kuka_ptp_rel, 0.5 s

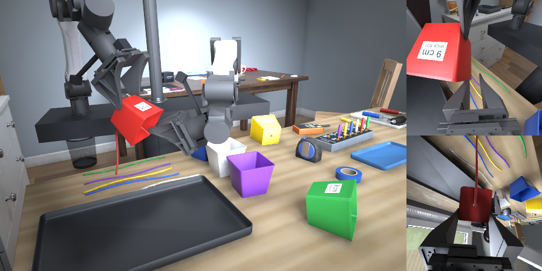R joints 17 17 90 42 70 -28, 472 -136 222, 37 46 -80, -77 64 1, 65. L joints 25 73 39 71 24 90, 455 -75 145, -41 -82 -41, -90 43 5, 22. Camera 1145 -143 364, -90 26 -34, 29 96 -3

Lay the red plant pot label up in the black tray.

R: PTP_REL {A1 6.55, A2 13.20, A3 -20.24, A4 8.94, A5 13.21, A6 20.60}
R: GRIP(54.9)
L: PTP_REL {A1 -2.87, A2 -5.08, A3 0.57, A4 2.51, A5 21.22, A6 -13.90}
L: GRIP(25.1)
